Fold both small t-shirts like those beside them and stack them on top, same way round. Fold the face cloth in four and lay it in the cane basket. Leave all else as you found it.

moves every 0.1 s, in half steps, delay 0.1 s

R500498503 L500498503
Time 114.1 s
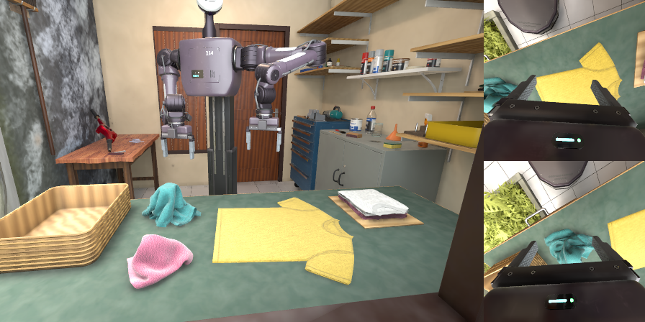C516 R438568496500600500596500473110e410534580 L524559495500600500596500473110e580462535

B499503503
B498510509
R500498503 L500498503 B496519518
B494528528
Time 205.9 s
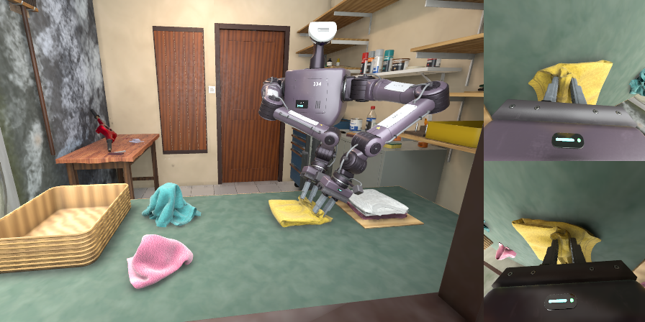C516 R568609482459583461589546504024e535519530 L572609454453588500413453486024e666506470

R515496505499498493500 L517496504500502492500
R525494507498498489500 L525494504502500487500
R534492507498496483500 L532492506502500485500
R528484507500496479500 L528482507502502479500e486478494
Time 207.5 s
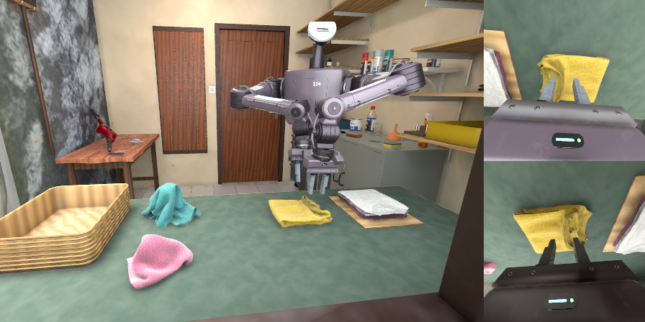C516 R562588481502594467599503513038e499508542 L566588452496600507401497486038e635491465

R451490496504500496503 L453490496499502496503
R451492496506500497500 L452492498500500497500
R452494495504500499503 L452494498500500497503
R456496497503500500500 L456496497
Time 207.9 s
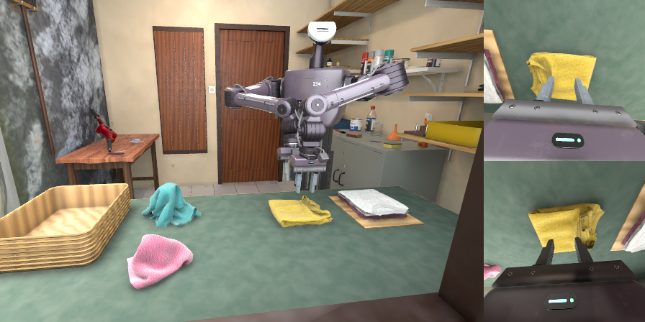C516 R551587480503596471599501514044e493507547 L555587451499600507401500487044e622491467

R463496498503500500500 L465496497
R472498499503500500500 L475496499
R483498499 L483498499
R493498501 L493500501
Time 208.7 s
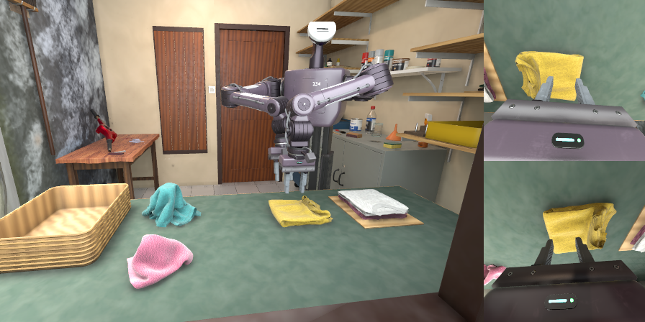C516 R544586479503596472599500514044e491506550 L548586450499600507401500487044e615492469

L500498503
hold
R501498501
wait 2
R496504501503500500500 L497504503
R490510501 L491510502
R484518501506500500500e501502499 L484518501501498499500
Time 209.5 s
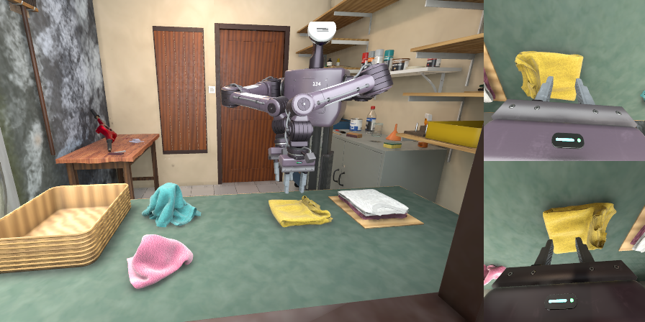C516 R544587479503596474599500514044e491507549 L547587450499600507401500487044e614492470

R479526500506500500500e503502497 L480524499
R475532499506500500500 L477530499
R476536500506500500500 L479536500501500501500
R482540501506500500500 L483540499
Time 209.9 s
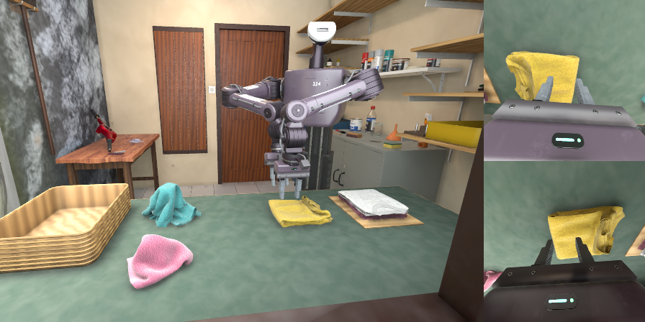C516 R539593478503597478599500514044e492508549 L543593449500600508401501487044e606498473

R487542501 L490544501
R492544500 L493544501
R494544500 L496544501
R497540503 L497540503
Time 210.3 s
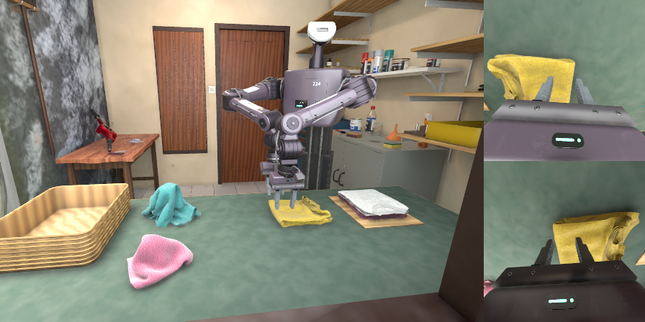C516 R536605478503598480599499514044e493513549 L540605449499600509401500486044e601504476

R497534503 L498534504
R500526503 L503524503
R501518501 L503516503
R501508501 L503508503
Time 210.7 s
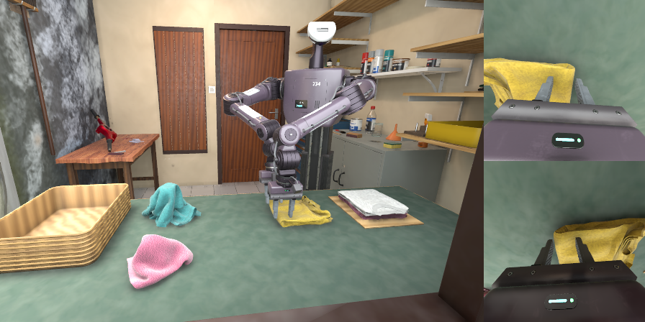C516 R536611478503598480599499514044e494516549 L539611449499600509401500486044e599509478

R500500503500500500497
R500498503
hold
hold
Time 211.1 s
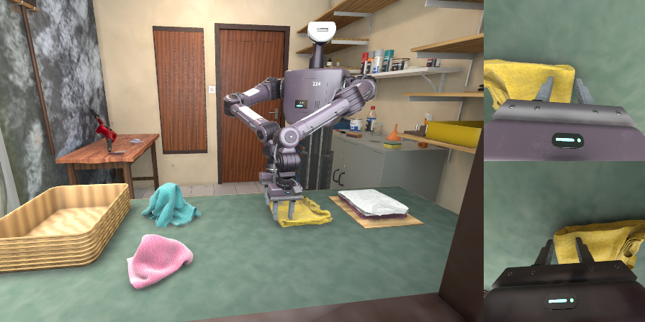C516 R535611478503598480599499514041e494517549 L539611449499600509401500487044e598509478

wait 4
L506498503
hold
hold
hold
R501500501 L504500504
R501502501 L504502504
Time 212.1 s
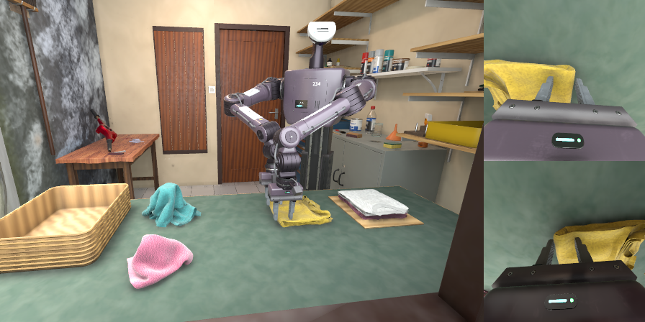C516 R535611478503598480599499514041e494517549 L539611449499600509401500487044e599509478

R500504500 L504506504
R500504500 L504506504
R501504501 L503506503
R501504501 L503506503
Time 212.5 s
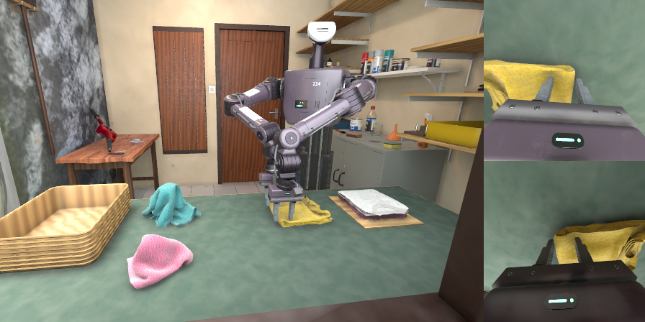C516 R535613478503598480599499514041e494517549 L540613449499600509401500487044e598510479

R501506501 L504506504
R503506500 L504506504
R501504499 L504506504
R500504500
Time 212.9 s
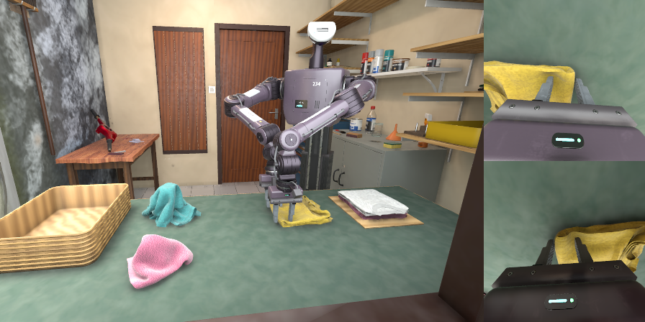C516 R536614477503598480599499514041e495518549 L540614449499600509401500486044e598511479

hold
L503506503
R500504500
hold
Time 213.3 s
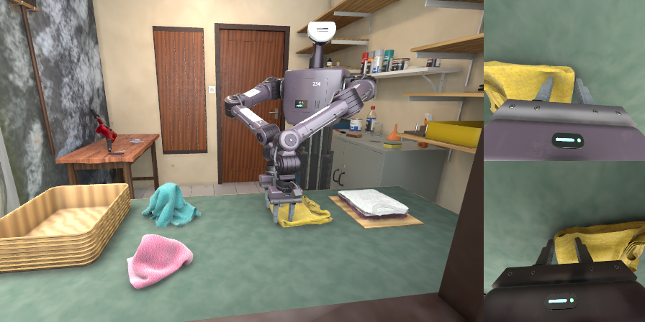C516 R536614477504598480599499514041e495518549 L539614449499600508401500487044e597511480

hold
R501504499
hold
R501504501
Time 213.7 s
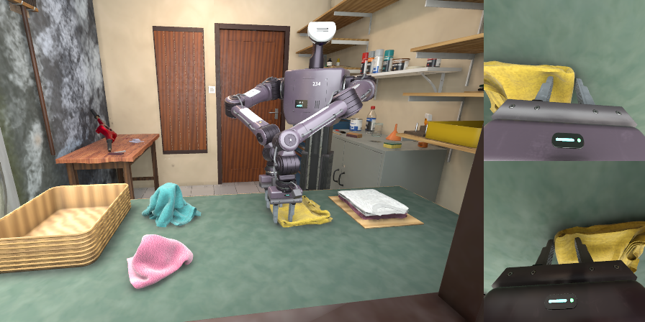C516 R536614477504598480599499514041e495518549 L540614449499600508401501487044e597511480

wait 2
L504506504
hold
R503506500499500501495 L504504504500500500492
R506506500 L507504505
R507504502500500503490 L510504505501500501486
R510504502 L511504503
R510504502500500500490 L508504503500498503491
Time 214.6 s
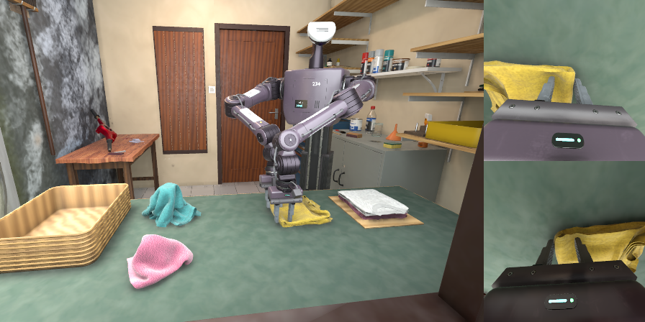C516 R536614477503598480599500514034e496518548 L541614449500600509401501487030e598511479

R504506502500502500492 L508504503
R507506502500502500490 L507504505500500500494
R504506502500500500494 L510506505
R506506503500500500490 L508506503500500500493
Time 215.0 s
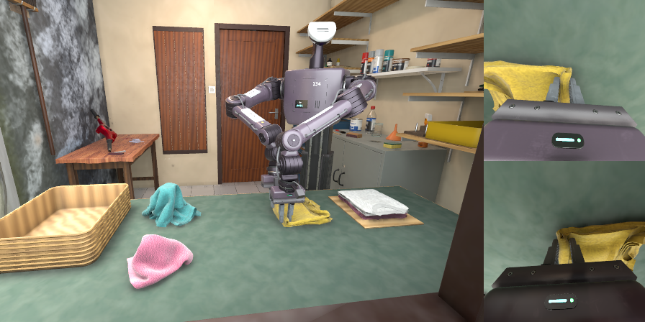C516 R538614477503598480599499513018e496519548 L542614450499600508401501486018e600510477

R506506503 L510506505
R506506503500500503495 L510506505501500501493
R508506503 L511506503
R508508503500500500495 L511506503500500500495
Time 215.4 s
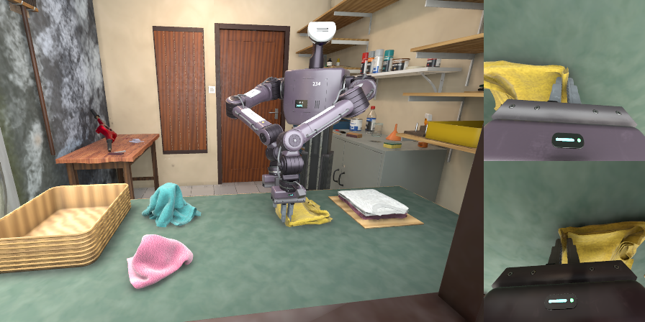C516 R539614477503598479599500513009e496519548 L543614450499600509401500486009e602510476

R508508503501500499495 L511506503499500499495
R507506505 L513508502
hold
hold
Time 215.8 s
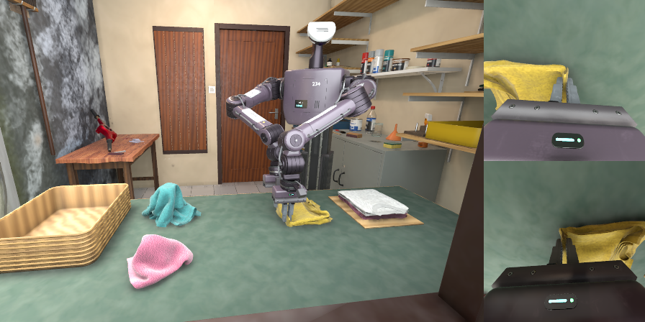C516 R539614478503598480599500513007e497519547 L543614450499600509401500486007e603510475

L510506502
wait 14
R507506505
hold
hold
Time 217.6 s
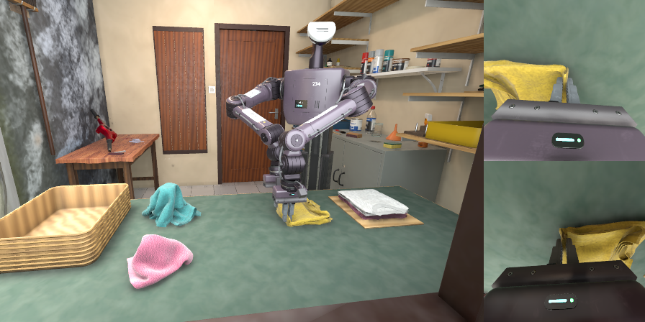C516 R539614478503598479599500513007e497519547 L544614450499600509401500486007e604510475

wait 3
R507498505 L511498501
R510488505 L513488502
R510474505500500500500 L513474502
R511458503 L513462502
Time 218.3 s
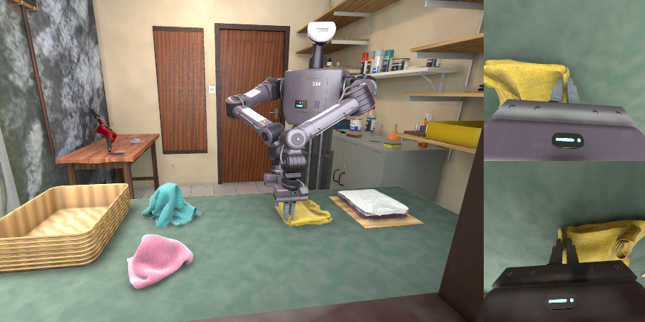C516 R541610478503598480599500514007e496518548 L545610450499600509401500486007e606507474

R510448505 L511448503
R510444505 L511442503
R507444505 L511440503
R504444502499500501500 L511440503499500501500
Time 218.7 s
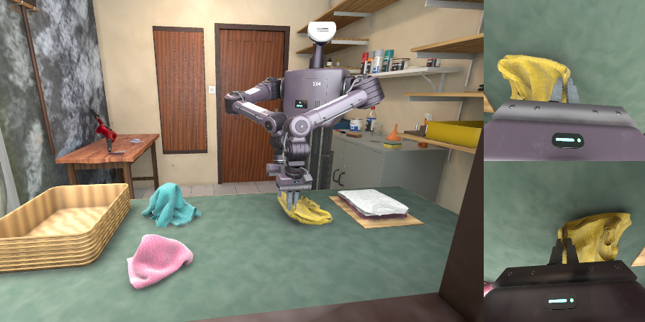C516 R543599478503598479599500514007e495513547 L547599450499600508401500486007e612500471

R506446500497498503500 L510440502497498503500
R506446500496498504500e496466496 L510442502496496504500
R504446502494496505500 L510442502494496503500
R506446500493496504500e499462496 L510440502493496504500
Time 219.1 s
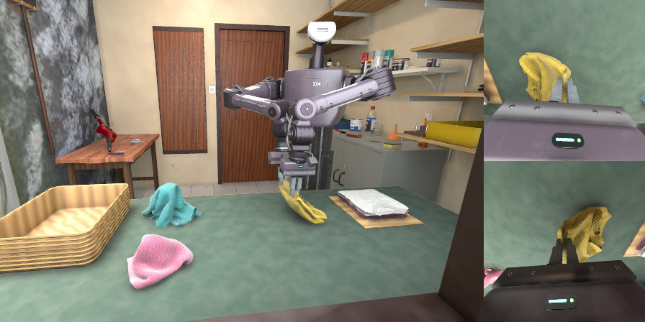C516 R544587478501597476599503515007e493506547 L549587450497600505401497484007e619493468

R504448499491496505500e497454497 L507440502491496505500
R501448499491494508500e500446497 L508442500490494507500e511486498
R500448500491492508500e500444500 L506442500490492507500e525456501
R497448497491488508500e497454506 L503442500490490509500e525448504
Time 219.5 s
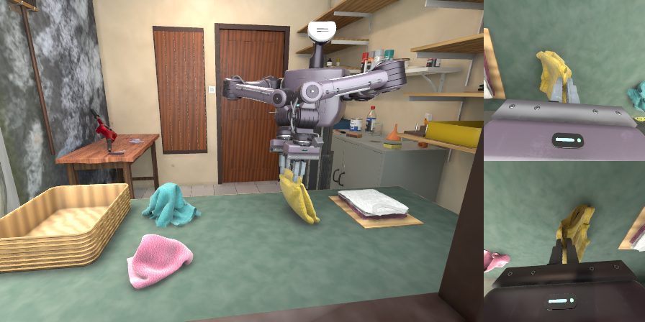C516 R544576477497595469598509519007e493495547 L551574450492600497402491480007e626485467

R489452494491484508500e492468510 L499444499490486509500e522466504
R482458492491482508500 L497452500491480511500e520482501
R475464490492480510500 L494460500492478510500
R472468490492478510500 L492466500494480511500
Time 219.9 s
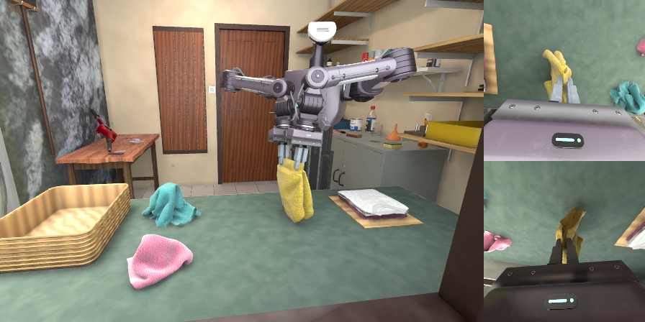C516 R540566475495593463593517531007e491488550 L550563449485598489407482468007e632479468

R472474493494478511500 L492472500494480511500
R473474492494480511500 L494474500495478510500
R472476490494480511500 L493476501495478510500
R472478490494478511500 L493480501494480511500
